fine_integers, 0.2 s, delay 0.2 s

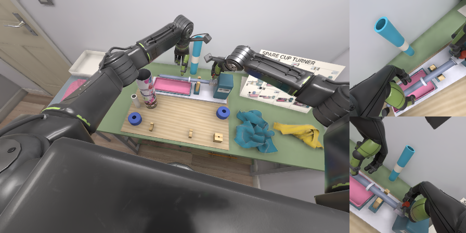R 621 -61 915, 3 7 -100, 99 16 4, 8, tips 16 36 124, 24 58 125, 6 59 125, -10 43 56, -22 41 51. L 618 105 908, -42 -1 -91, -90 -7 42, 34, tips 15 -22 124, 24 -71 125, 6 -71 125, -10 -40 66, -22 -39 60. Base. Head 14 62. Camera 88 16 1400, 46 12 -88, 25 -97 0
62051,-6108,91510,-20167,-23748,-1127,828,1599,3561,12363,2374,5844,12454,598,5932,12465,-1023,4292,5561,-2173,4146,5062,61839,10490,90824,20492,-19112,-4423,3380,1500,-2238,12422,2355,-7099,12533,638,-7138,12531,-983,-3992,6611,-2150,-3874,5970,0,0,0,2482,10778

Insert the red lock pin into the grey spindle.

62096,-6116,90030,-20165,-23745,-1126,0,1756,4762,11959,2210,5173,12200,595,5246,12176,-1037,4318,5517,-2132,4144,5070,61825,10493,90833,20498,-19111,-4430,3412,1529,-2172,12419,2363,-7172,12505,636,-7157,12551,-987,-3987,6601,-2127,-3870,5976,8,-2,-1,2476,10756
